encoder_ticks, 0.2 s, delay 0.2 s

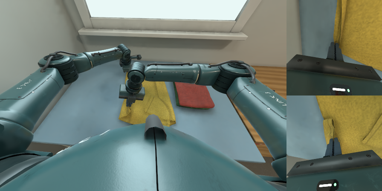R joints 80 7 -93 95 82 -72 79, 372 107 49, -4 25 -97, 15 -95 -26, 3. L joints 80 18 -94 52 68 -60 -43, 686 166 25, 42 4 -91, -90 -10 -43, 2. Torso joints 354. Base. Head 5 52. Camera 104 7 475, 61 5 -79, 9 -100 0
2956,2123,984,3125,2986,1234,2950,3,2954,2258,982,2644,2821,1365,1564,2,354,0,0,2048,2106,2639

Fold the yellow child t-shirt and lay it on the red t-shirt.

2952,2154,1008,3125,3019,1241,2858,4,2955,2257,1003,2641,2820,1348,1666,0,354,0,0,2048,2106,2639
